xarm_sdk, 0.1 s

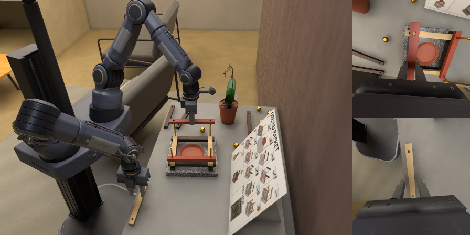R 418 -121 64, 0 0 -100, 94 33 0, 34. L 458 254 166, 0 0 -100, 43 -90 0, 19. Base. Camera 955 -640 937, -44 68 -59, 86 50 -6
right.set_servo_cartesian([417.6, -120.7, 64.1, -180.0, 0.0, 109.3])
right.set_gripper_position(262)
left.set_servo_cartesian([458.5, 254.0, 166.4, -180.0, 0.0, 25.8])
left.set_gripper_position(146)
base.move(0.0, 0.0, 0.0)

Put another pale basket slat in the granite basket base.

right.set_servo_cartesian([417.7, -121.1, 31.9, -180.0, 0.0, 109.3])
left.set_servo_cartesian([454.3, 263.1, 163.0, -180.0, 0.0, 26.0])
left.set_gripper_position(0)
base.move(0.0, 0.1, 0.0)
